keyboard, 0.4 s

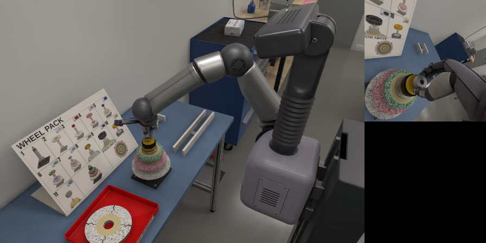R -124 602 744, 0 100 0, 3 0 100, 22, tips 13 22 104, 20 57 105, 6 56 105, -8 36 47. Base. Camera 806, 0 59 81, 100 0 0

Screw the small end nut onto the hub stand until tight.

> s1 e16 x15
